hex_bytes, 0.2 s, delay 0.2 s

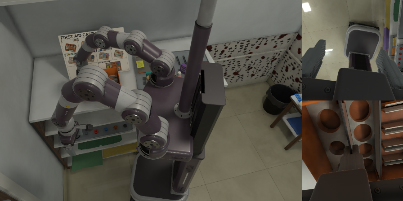R -385 1111 972, 0 100 -1, 97 0 22, 2. L -327 955 474, 0 100 0, 12 0 99, 94. Base. Camera 1168, 2 80 61, 100 -2 0

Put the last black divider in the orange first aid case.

802800843800800800FFF800800800800800800000800800800
